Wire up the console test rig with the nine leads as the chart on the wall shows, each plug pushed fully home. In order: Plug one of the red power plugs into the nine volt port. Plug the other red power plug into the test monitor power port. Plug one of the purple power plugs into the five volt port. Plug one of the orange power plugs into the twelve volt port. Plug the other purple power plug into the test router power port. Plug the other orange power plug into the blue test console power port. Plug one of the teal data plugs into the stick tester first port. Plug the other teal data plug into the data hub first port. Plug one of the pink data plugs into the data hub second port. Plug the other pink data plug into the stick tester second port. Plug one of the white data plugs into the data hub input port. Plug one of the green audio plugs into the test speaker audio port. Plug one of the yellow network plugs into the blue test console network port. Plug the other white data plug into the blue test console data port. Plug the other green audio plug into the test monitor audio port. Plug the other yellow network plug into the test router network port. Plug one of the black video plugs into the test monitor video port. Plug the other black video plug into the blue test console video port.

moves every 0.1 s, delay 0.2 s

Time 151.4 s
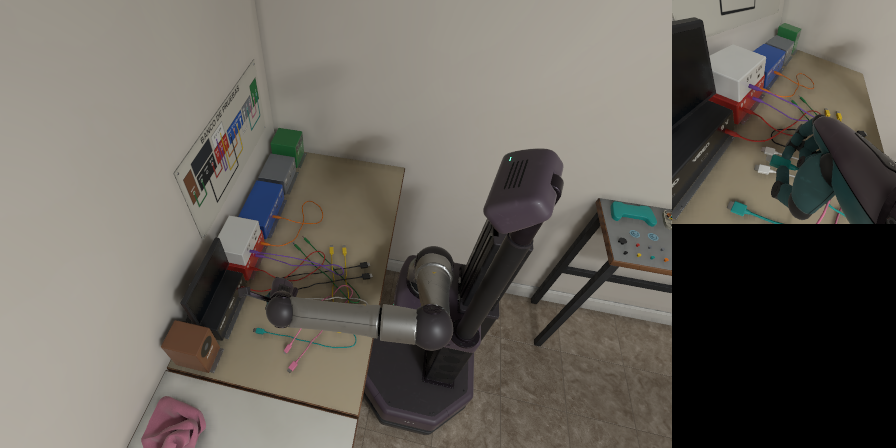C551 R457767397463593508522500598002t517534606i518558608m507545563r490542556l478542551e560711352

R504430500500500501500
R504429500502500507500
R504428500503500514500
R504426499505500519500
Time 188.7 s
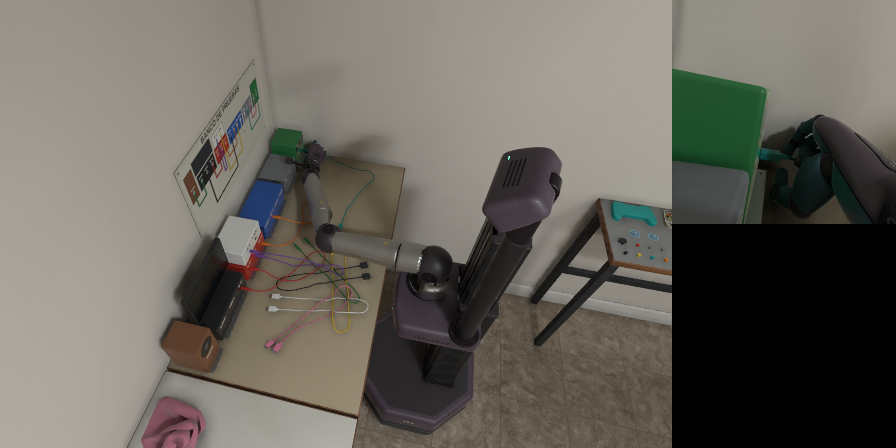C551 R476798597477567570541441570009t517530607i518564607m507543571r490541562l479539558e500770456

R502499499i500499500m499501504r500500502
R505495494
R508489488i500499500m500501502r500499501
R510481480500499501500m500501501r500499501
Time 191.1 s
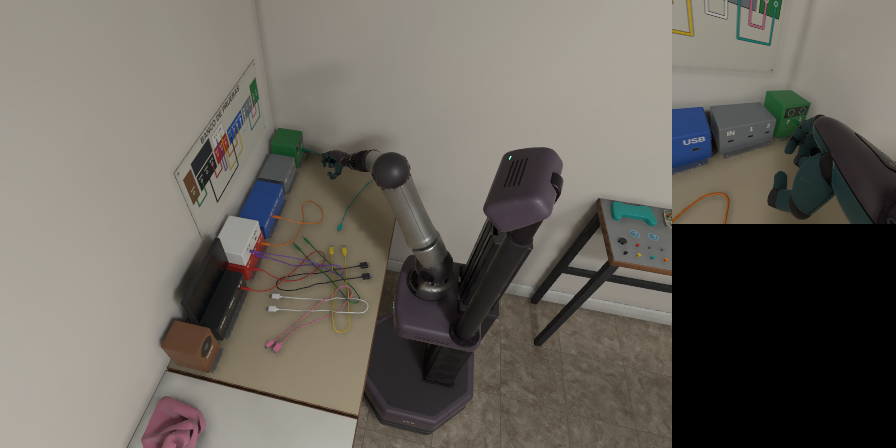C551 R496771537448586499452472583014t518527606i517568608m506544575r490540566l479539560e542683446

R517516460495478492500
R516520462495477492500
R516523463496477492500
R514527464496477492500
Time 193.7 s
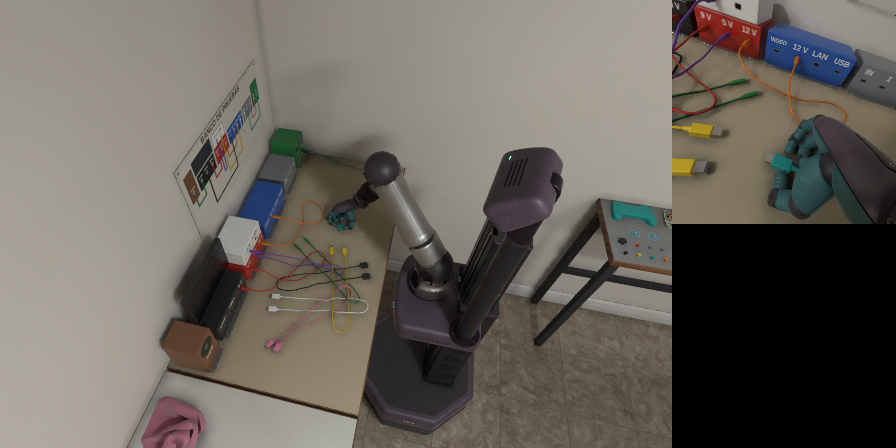C551 R509804494488593465404498529014t518527606i517568608m506544575r490540566l479539560e537689454

Ri501495500
Rt500501500i501495500
Ri500499500
Rt500500499i500498498m500500499l500500499
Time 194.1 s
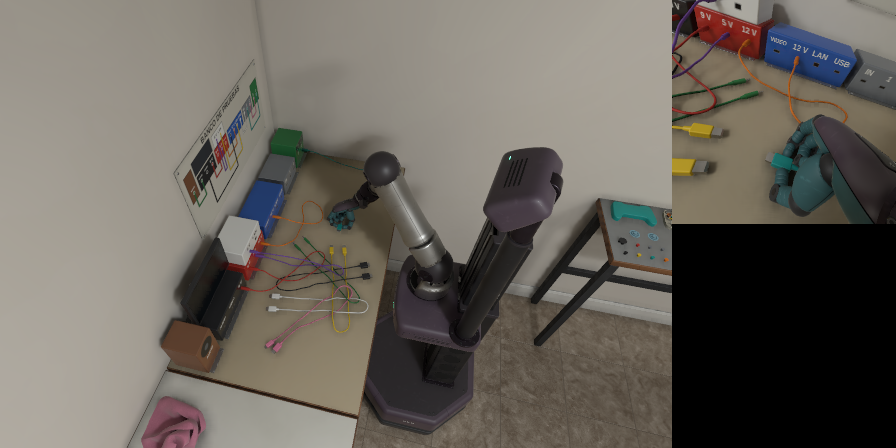C551 R509804494488593465404498529006t518531606i518561608m506544575r490540566l479539560e537689454

R501500499t500504498i500495497m500500497r500500497l501500497
R501501499t501506497i501493496
Rm500500497r500500497l501501497
R501501500t501507497i502492497m500500497r500500497l501500497
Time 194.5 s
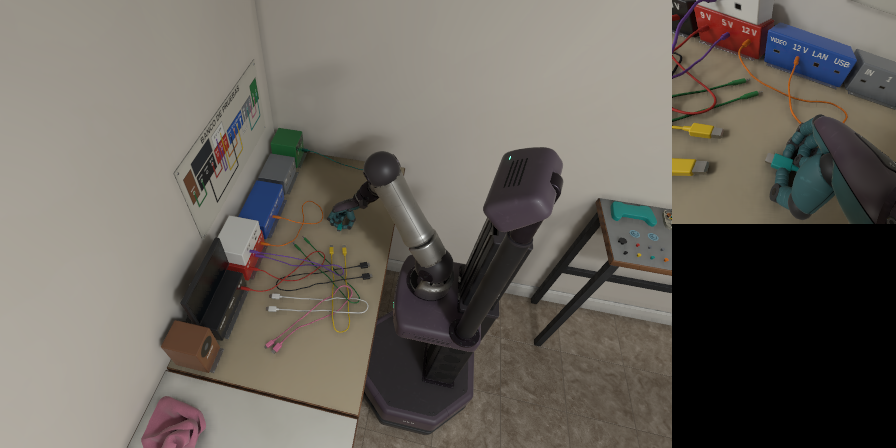C551 R509804494488593465404498529005t517532606i518560607m506544573r490540564l479539558e537689454

R501501500m500500497l500500498
Rt500507497i501492497m500500497r500500497l500500498
Rm500500497r500500497l500500498
hold
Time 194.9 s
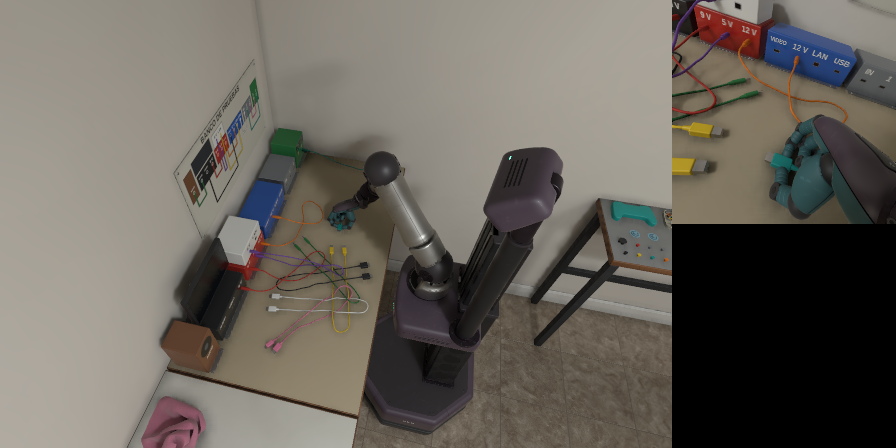C551 R509804494487593465404498529005t519532606i519560608m506544569r490540561l479539555e537689454

Rm500500497r500501498l500501498
hold
Rm500500497r500501498
hold
Rm500501498r499501499l500501499
R501500500
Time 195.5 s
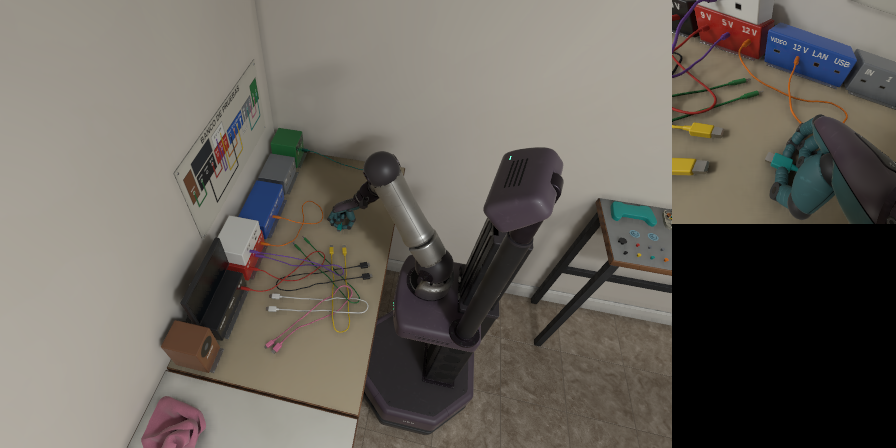C551 R509804494487593465404498529005t518532606i518560608m506544564r490541557l479541552e537689454

Re510496505
Rr500502499e521492509
Re529490513
Re532490514
Re532492514
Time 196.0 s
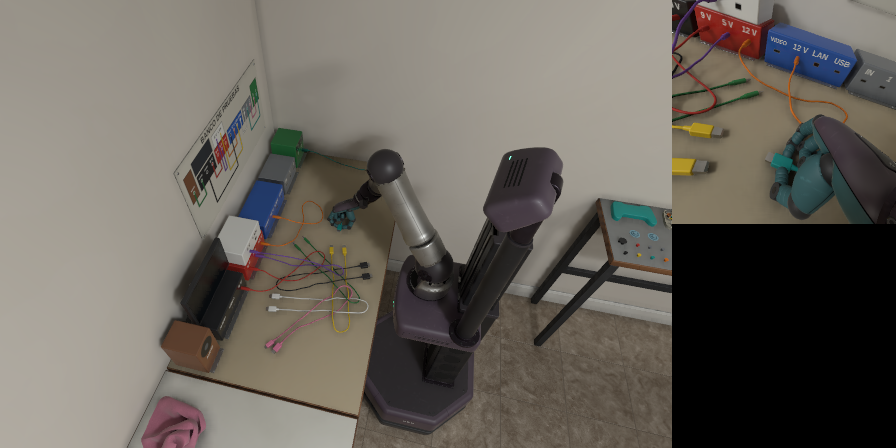C551 R509804494487593465404498529005t518532606i518560608m506545562r490543556l478542551e539688455

Re532493514
Re531495514
R500497500e527495510
R499489501e520493501
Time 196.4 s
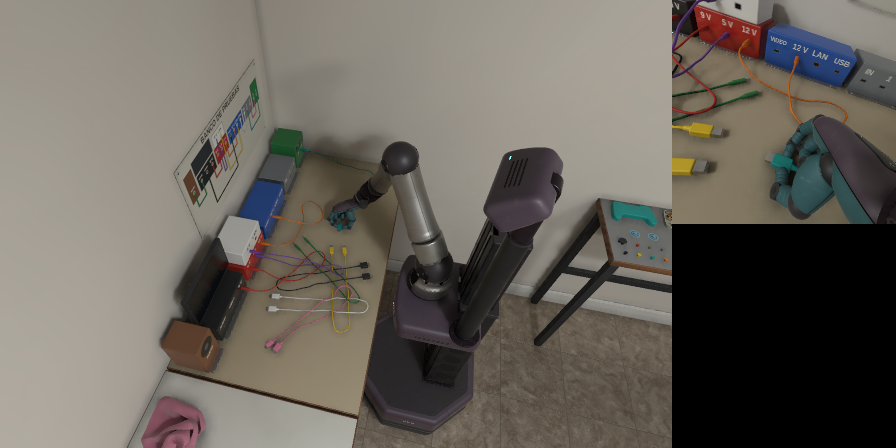C551 R509804494488593465404498529005t518532606i518560608m506545562r490543556l478542551e549685460

R498481504500503500500e514491491
R496476507500509500500
R495476510500516500500
R494478512500521500500
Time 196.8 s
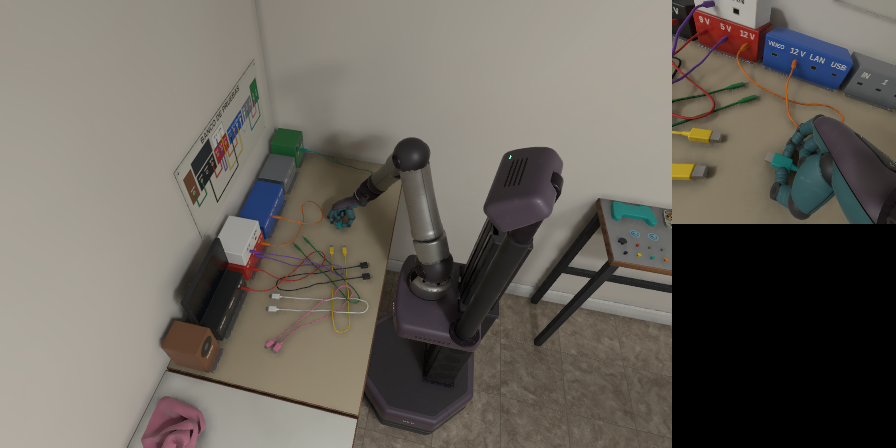C551 R508801495487593465405498530005t518532606i518560608m506545562r490543556l478542551e557683461

R494480514500524500500
R493483515500525500500
R492486516500526500500
R491488517500526500500
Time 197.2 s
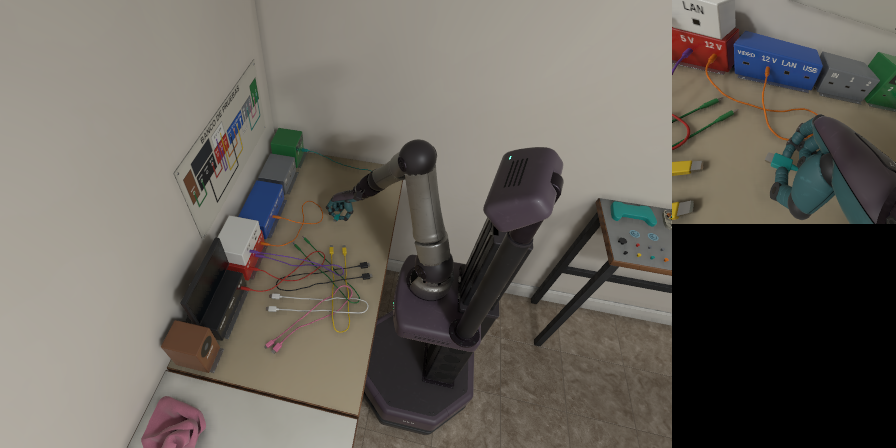C551 R506794499480593468414499551005t518532606i518560608m506545562r490543556l478542551e560679454

R491490518500526500500
R491491518500526500500
R491493518500526500500i502491495
R490494519500527500500
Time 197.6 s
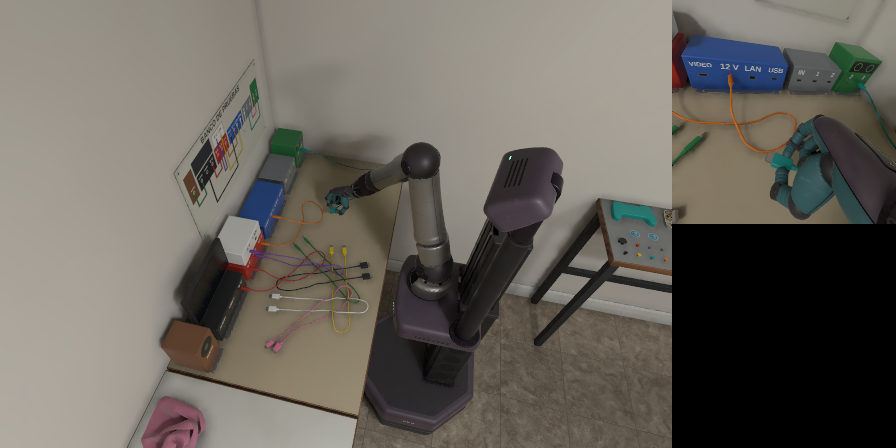C551 R502790505472593475432499573005t518532606i518560608m506545562r490543556l478542551e561677449

R490495519500527500500
R490496520500526500500
R490497519500526500500
R489497519500526500500
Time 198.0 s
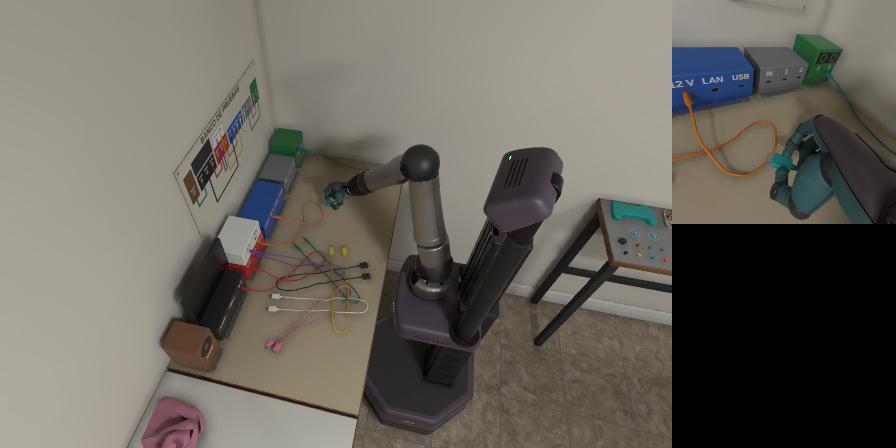C551 R499789511466593484457499590005t518532606i518560608m506545562r490543556l478542551e560676446

R489498519500526500500e489504502
R490498520500526499500e488505504
R489498521500526500500e487506506
R490498520500526500500
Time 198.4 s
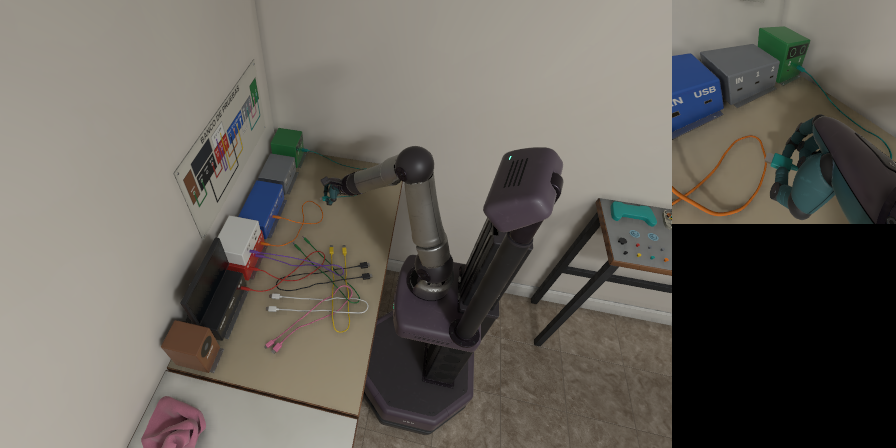C551 R495788518463593494484500599005t518532606i518560608m506545562r490543556l478542551e556677445

R488499522500525500500
R484499529500520500500
R478501540500515500500
R472504550
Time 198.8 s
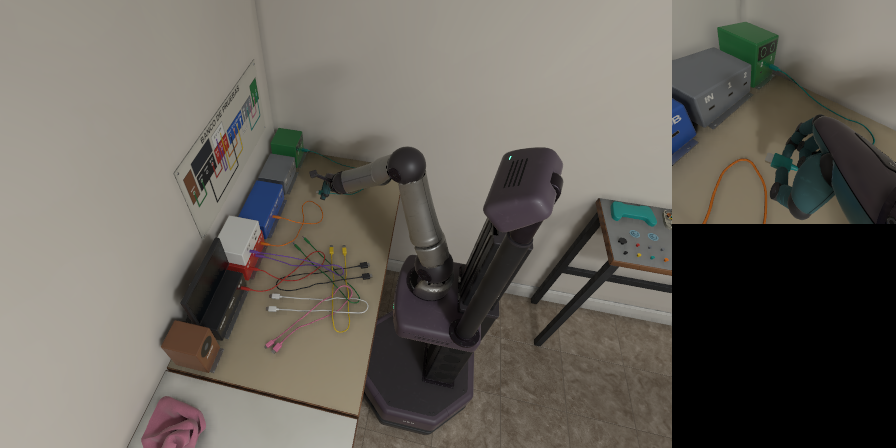C551 R491788526463593505513500599005t518532606i518560608m506545562r490543556l478542551e552679447

R468509556
R465516555
R464521547
R464519533
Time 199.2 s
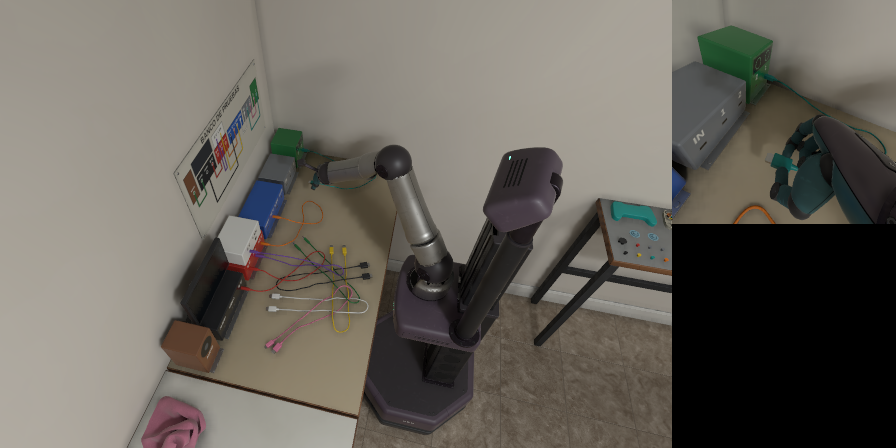C551 R482790541464593508522500597005t518532606i518560608m506545562r490543556l478542551e545686457

R469513520
R479506509e490516513
Re496508507
hold
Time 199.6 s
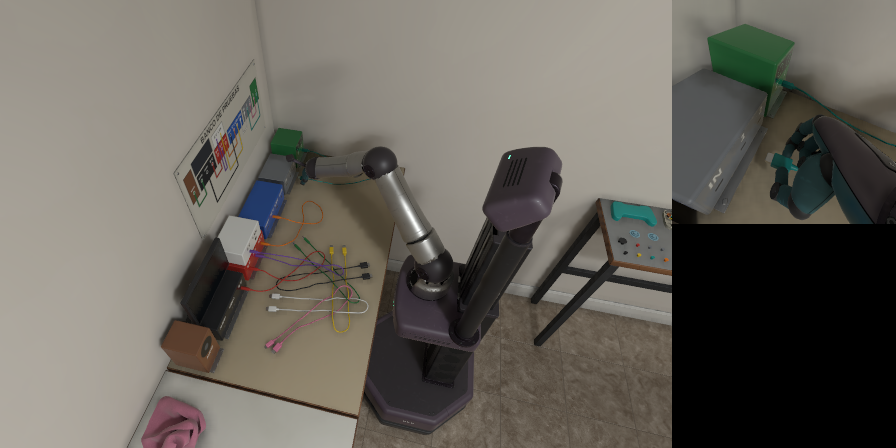C551 R470796552464593508522501597005t518532606i518560608m506545562r490543556l478542551e538697468

hold
hold
R496498500500501500500
R491498501501502499500
R486497502
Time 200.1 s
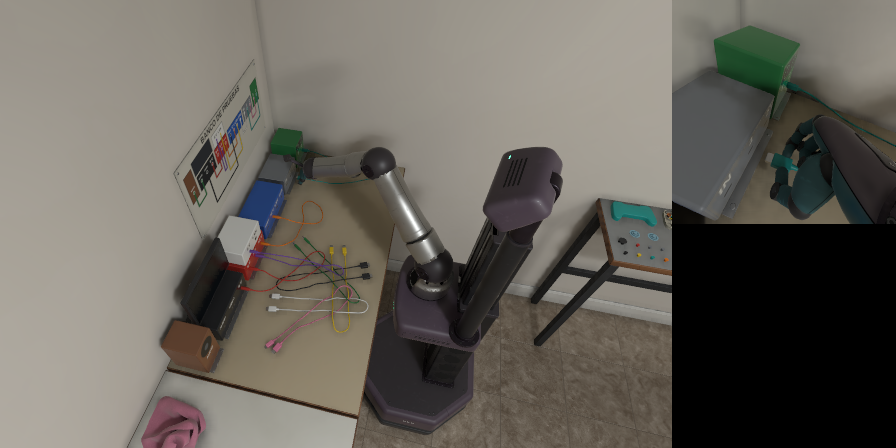C551 R469796553463593508522500597005t518532606i518560608m506545562r490543556l478542551e537699470

R485498502501502499500
R489498502
R492499501
R495498500500501500500
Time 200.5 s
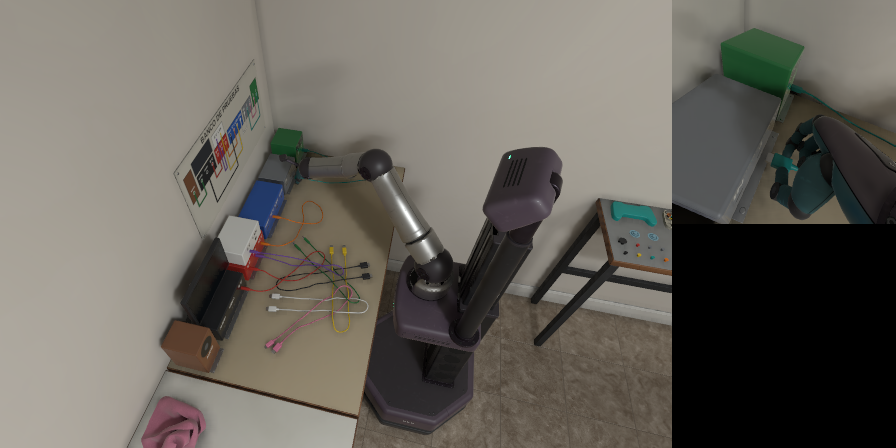C551 R465796553464593510524499597005t518532606i518560608m506545562r490543556l478542551e534701470

R496498500
hold
hold
hold
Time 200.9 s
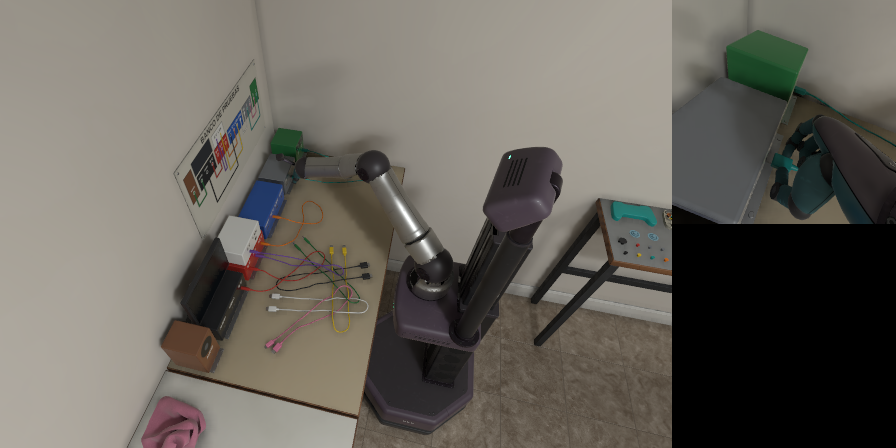C551 R463796554465593510525499597005t518532606i518560608m506545562r490543556l478542551e533702471

R499499499
hold
hold
Rt502514493i503484490m500500502r500499501l500500501
Rt503524485i505476482r500499502
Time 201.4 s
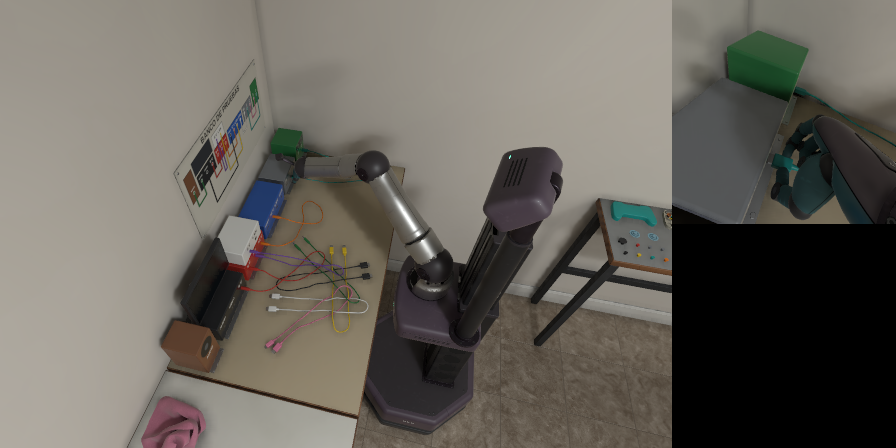C551 R463796554465593510526499597005t517533606i518560608m506545562r490543556l478542551e533703471

R499499499501501500500t505529480i507472477m500500501r500500501
R498499499502501500500
R497499499t505530479i507471476m500500499r500501499l501500499
R496499499501502500500
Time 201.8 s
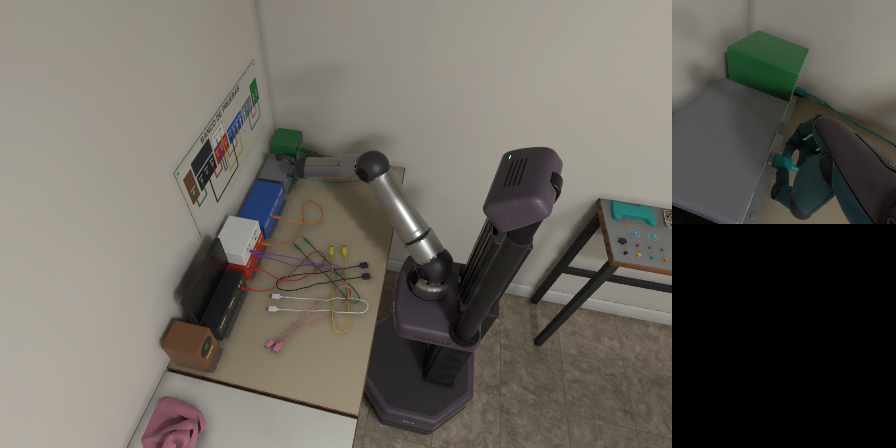C551 R463796554465593510526499597005t517533606i518560608m506545564r490542557l478542552e533703471

R495499499
R494499499500503500500
R494499499
R493499499500502500500
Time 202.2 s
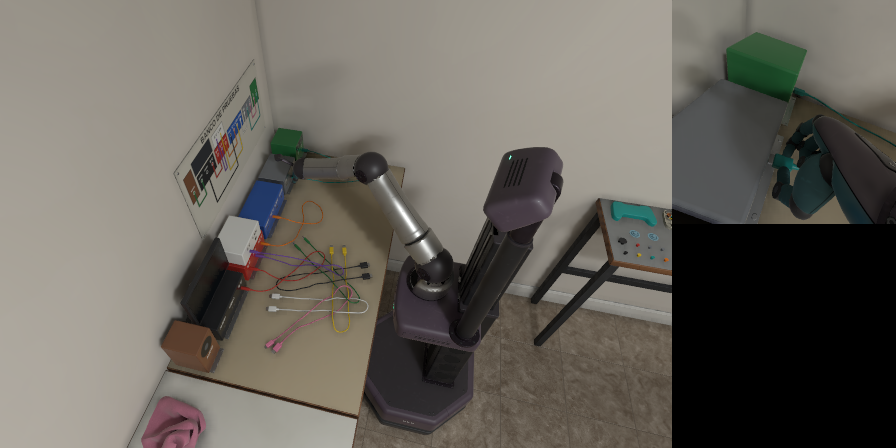C551 R462795554465593512528498596004t516534606i518561609m506545563r490543556l478542551e531703470

R493498499500502500500
R492498498501502500500
R491498498501503500500
R491498498t507527480i508469474
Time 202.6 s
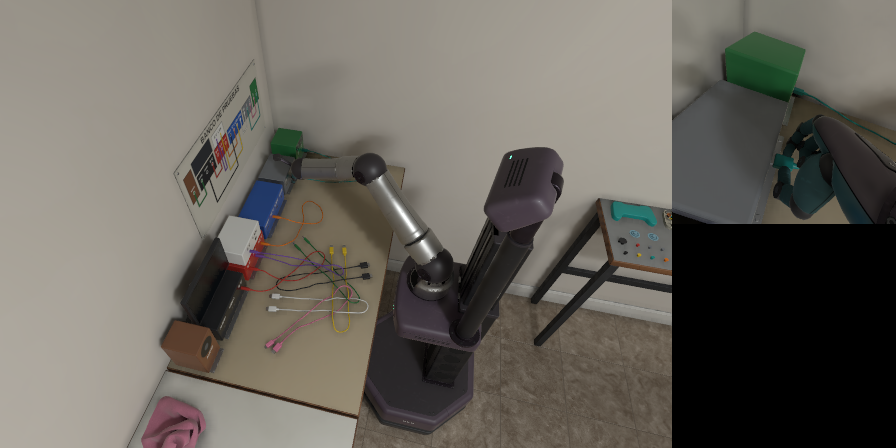C551 R462795554466593513531498595004t515535606i518562609m506545563r490543556l478542551e530704470

R490499499500502501500
R490499499
hold
R494498498500500500500
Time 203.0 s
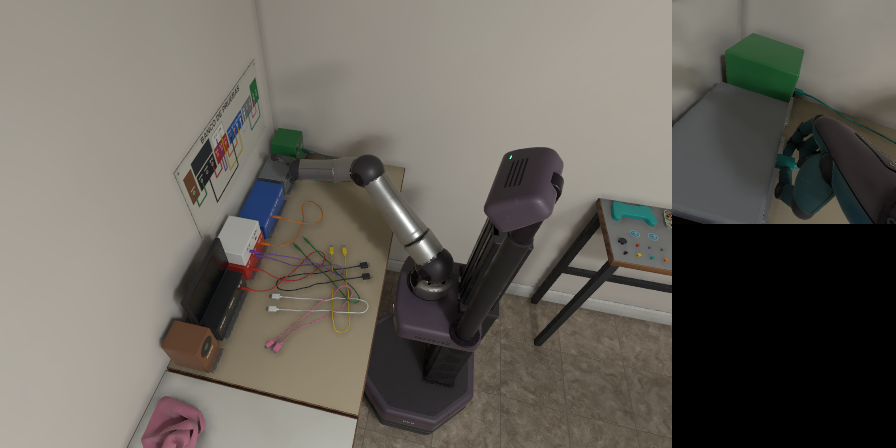C551 R460795554467593515534497594003t514535606i518562609m506545563r490543556l478542551e529705469

hold
hold
hold
R498499499500494501500
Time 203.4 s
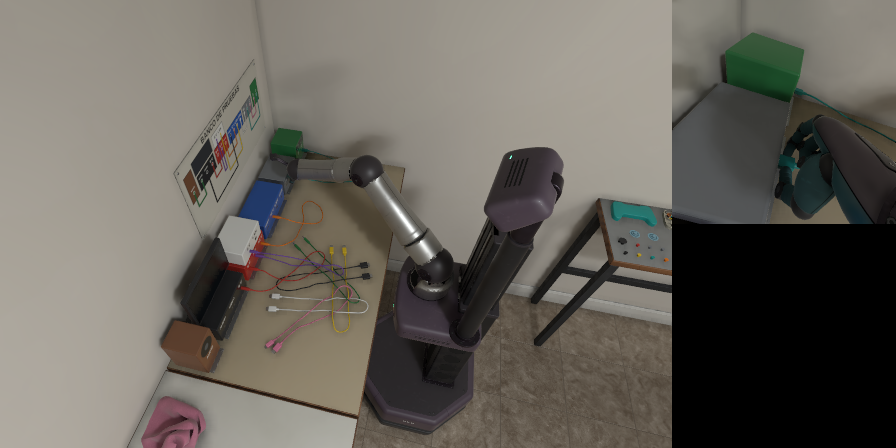C551 R460795554467593515535497594003t514535606i518562609m506545563r490543556l478542551e528705469

R501499499500489501500t507521487i506474482
R502499499t502508496i502490495
R501499499500493500500t499499500i500501500
Rt499497500i500504500
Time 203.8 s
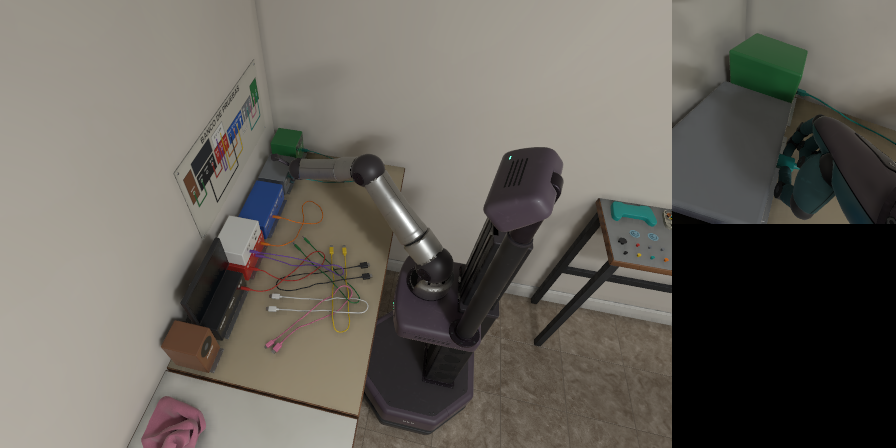C551 R460795554466593513529497596004t515535606i518562609m506545563r490543556l478542551e529705469

Rt498495500i499506500
Rt501492501i499505499m500499505r500498503l500500503
Rt502495500i499502499m500498507r500499503l500499503
Rt503497500i500500499m500498507r500498507l501498506
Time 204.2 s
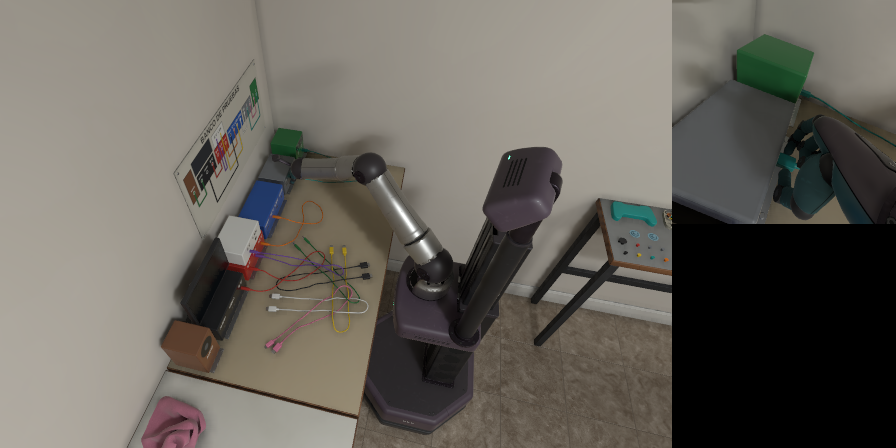C551 R460795554465593512525497597010t514531606i517567609m506545563r490543556l478542551e531704470

R502497499i500499500m500500506r500500504l500499503
R507488495r500500504l500500503
R514478489m500501503r500500502l500500502
R522469478
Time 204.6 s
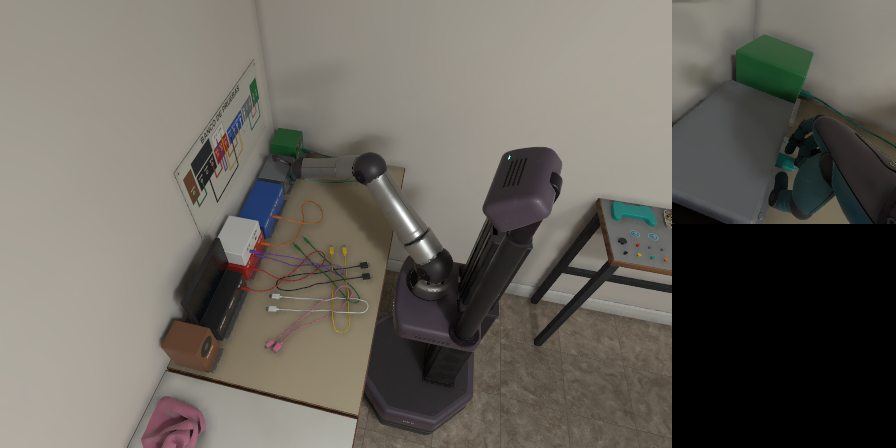C551 R460795554466593512525497597014t517527606i517568608m506543572r490541563l478540557e531704470

R527466468r500499502
R527468462l500499501e527464471
R525474463
R517483474
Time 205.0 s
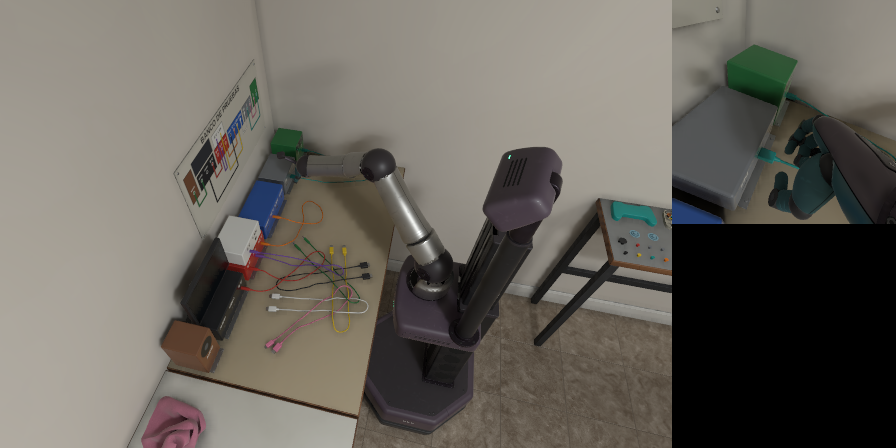C551 R467786547465593512525497597014t517527606i517568608m506544574r490541565l478540558e536695464

R510491486
hold
hold
R501499499
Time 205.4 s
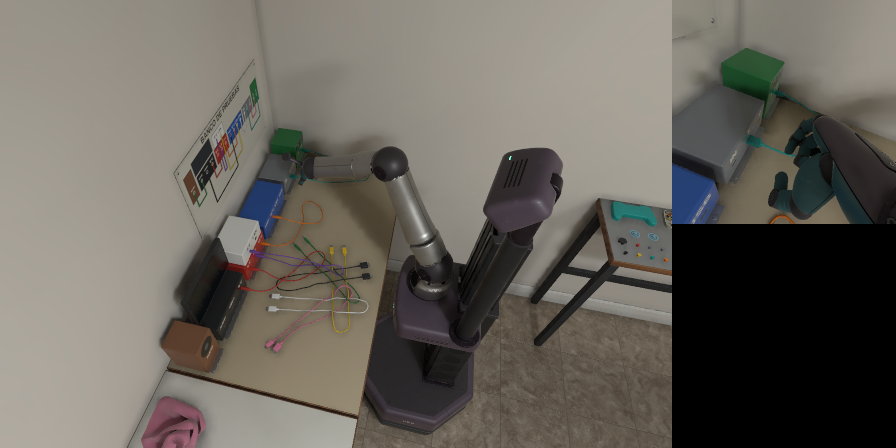C551 R472781539465593512525497597014t517527606i517568608m506544574r490540566l478539559e543687457

hold
B497497500
B487490500
B474480500
B463472500
B458468500
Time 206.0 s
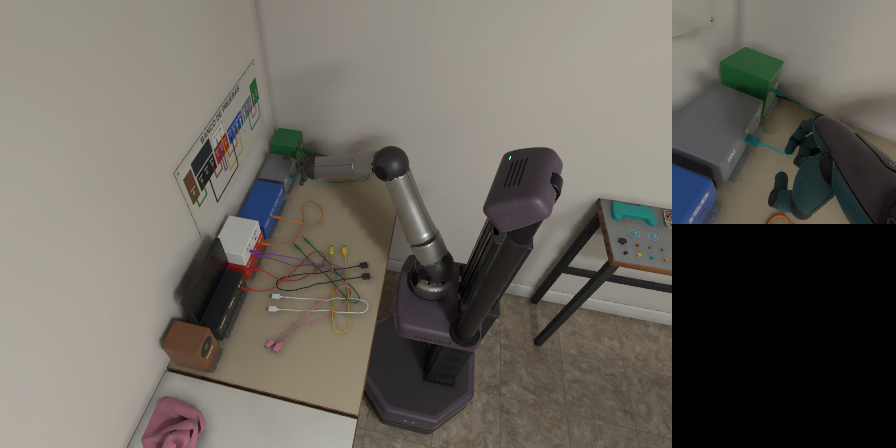C551 R473781539466593512525497597014t517527606i517568608m506544574r490540566l478539559e545687458

B459469499
B468475499
B481485500
hold
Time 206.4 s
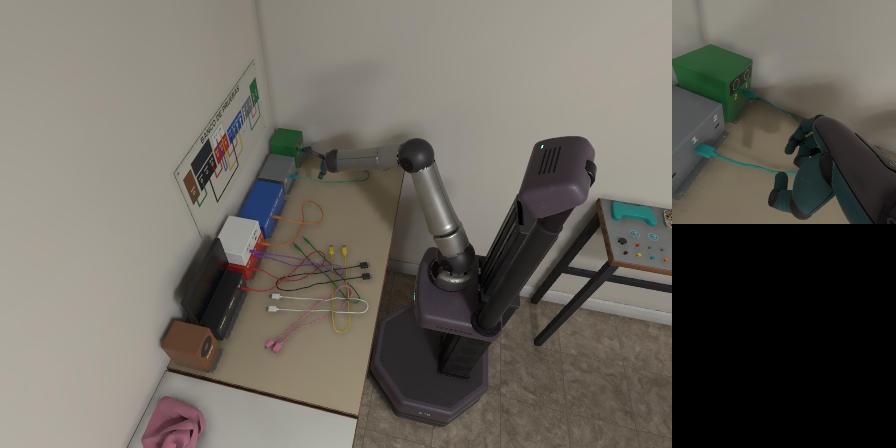C551 R493780548465593512525497597014t517527606i517568608m506544574r490540566l478539559e564687466

hold
hold
hold
hold
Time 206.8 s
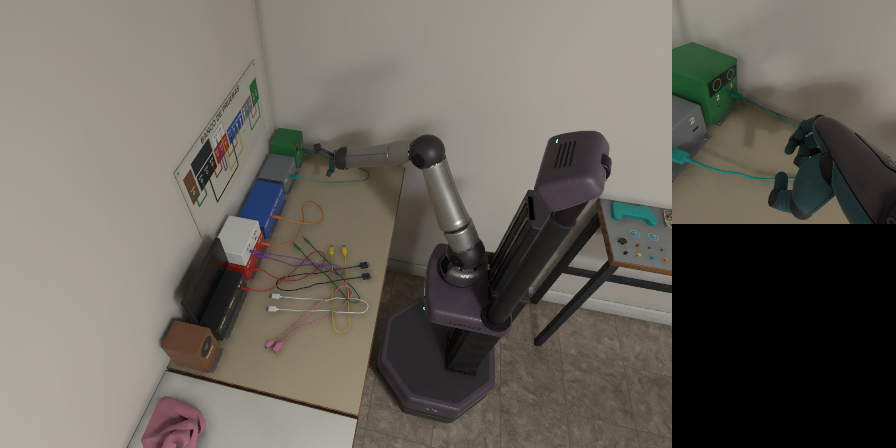C551 R498780551465593512525497597014t517527606i517568608m506544574r490540566l478539559e569687469

R502499500
hold
hold
R498500485500497500500
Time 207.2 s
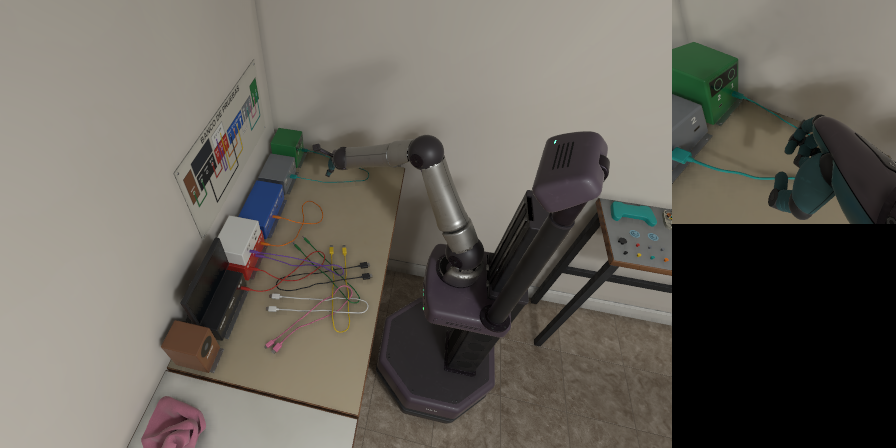C551 R498781551466593512525497597014t517527606i517568608m506544574r490540566l478539559e569687469

R494500469500494500500
R490501450500490500500
R488502439500488500500
R487502433500487500500
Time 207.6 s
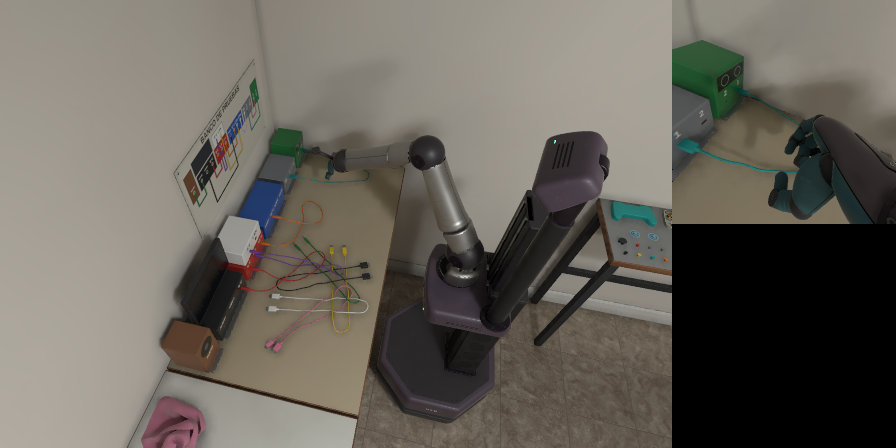C551 R497781545465593510521497598014t517527606i517568608m506544574r490540566l478539559e569686467

R486502430499486500500e509487474
R486502429499486500500e510489476
R486503429499486500500e509490478
R486503429499486501500e507492478
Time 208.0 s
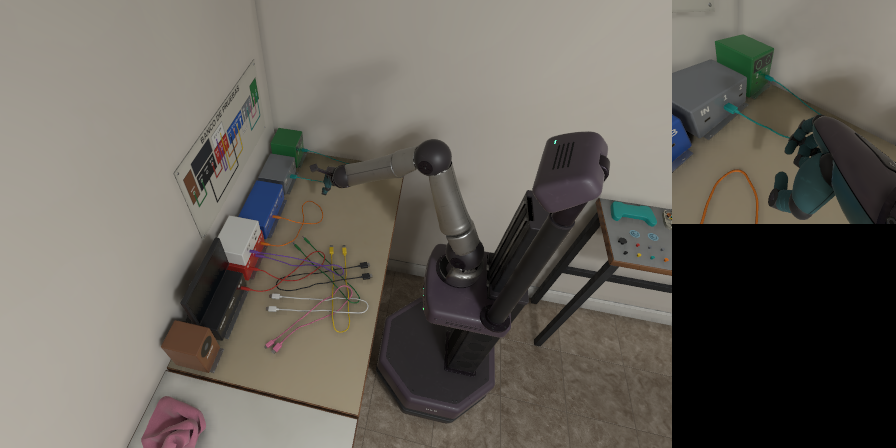C551 R493782524464593505507497600014t517527606i517568608m506544574r490540566l478539559e571682458

R485503429499486501500e506493480
R485503429499486500500
R485502429500485500500
R486503430500485500500
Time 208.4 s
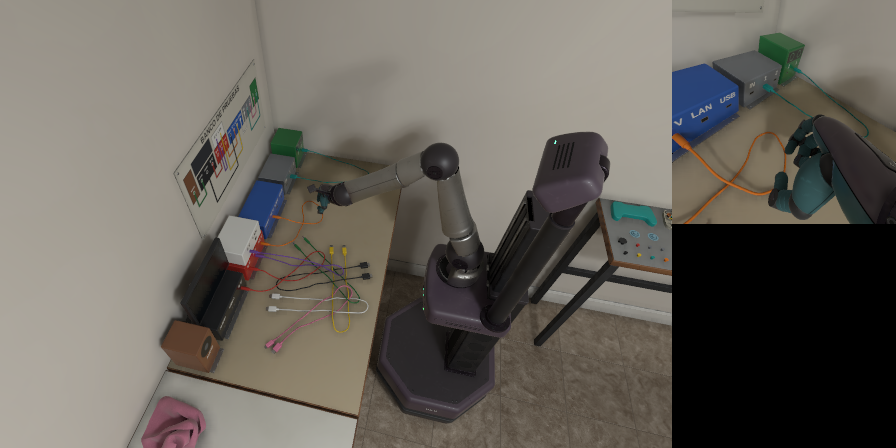C551 R488783501463593499492498600014t517527606i517568608m506544574r490540566l478539559e574679451

R486503430500485500500
R486503430499486500500
R486502430499486500500
R486502429499486500500
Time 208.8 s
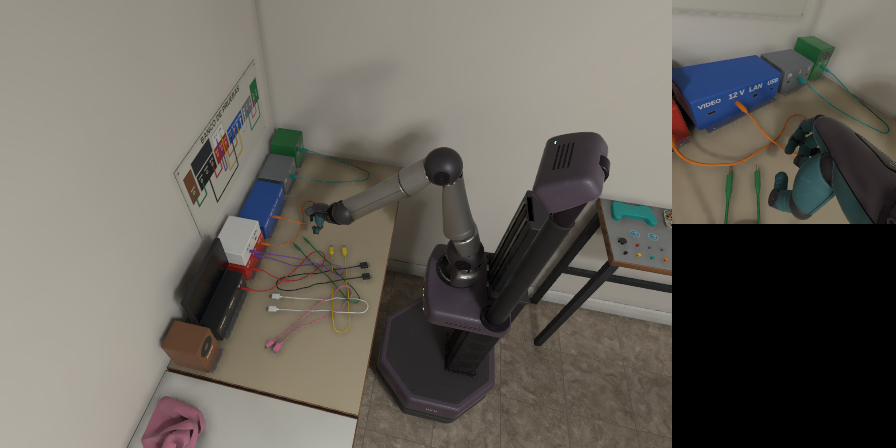C551 R483784478464593493475498597014t517527606i517568608m506544574r490540566l478539559e575677445

R486502429499486500500e494502491
R485503430499486500500
R485503430499486500500
R485503430499486500500
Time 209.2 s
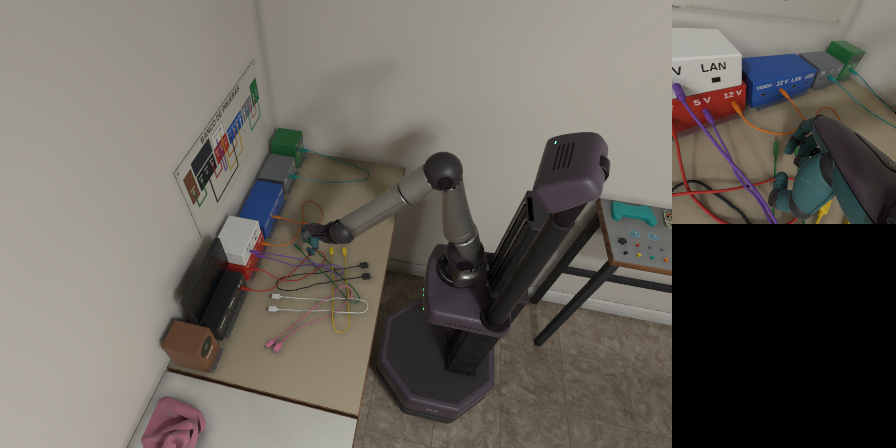C551 R478784455466593487461499592014t517527606i517568608m506544574r490540566l478539559e574677440

R486502429499485500500
R486502430499486500500
R486502429499485500500
R485502430500486501500
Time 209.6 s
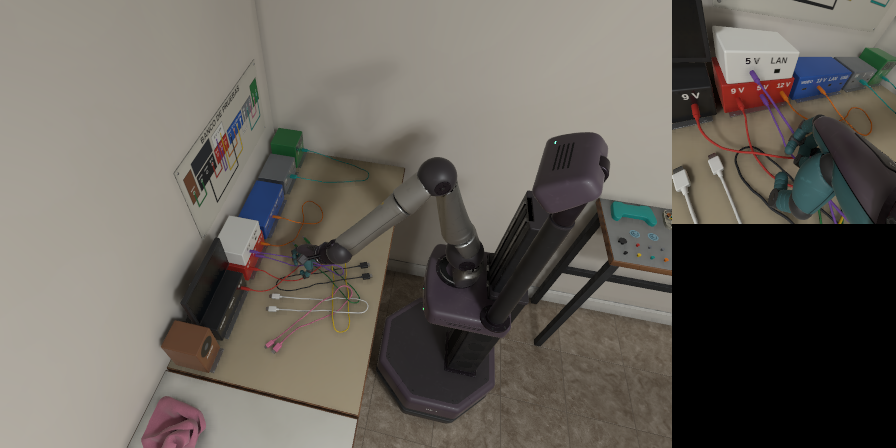C551 R474786432469593481447499585014t517527606i517568608m506544574r490540566l478539559e570679437

R486502430500486501500e479511488
R486503430500486500500
R486504430499486500500
R486508432499486500500
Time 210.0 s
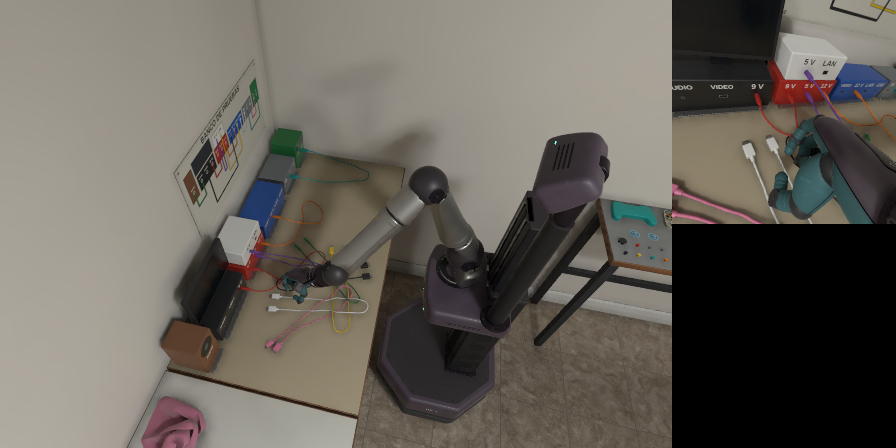C551 R469787411471593477436499577014t517527606i517568608m506544574r490540566l478539559e564681432

R487513435499486500500
R490522448499488500500
R493527463499491500500
R497522480
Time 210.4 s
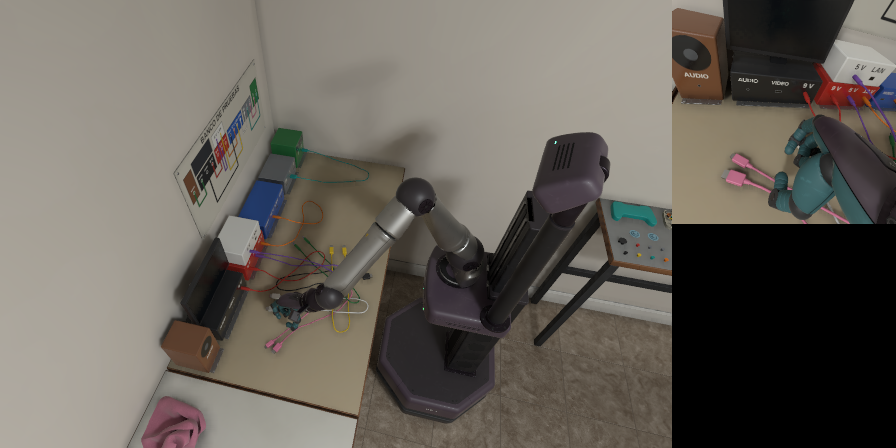C551 R464790386476593472423500564014t517527606i517568608m506544574r490540566l478539559e556687427

R499512491
R500504498500499501500
hold
hold
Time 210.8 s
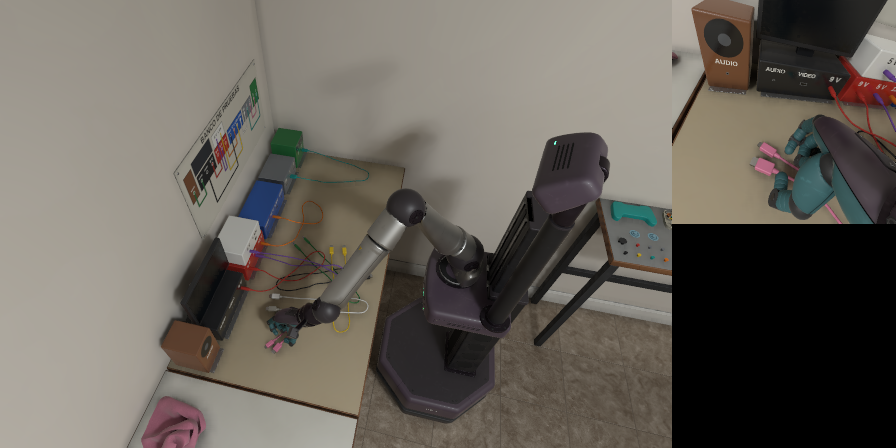C551 R463796379478593470420500560014t517527606i517568608m506544574r490540566l478539559e551692423

hold
R497503494500501501500
R493508489
R492512487501501502500
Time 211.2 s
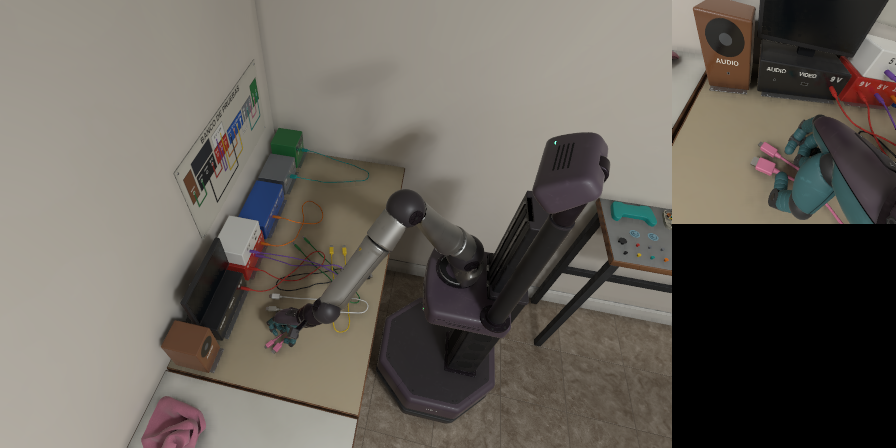C551 R463797379478593470419500559014t517527606i517568608m506544574r490540566l478539559e550692422

R494514492
R498510496
R500505499
hold
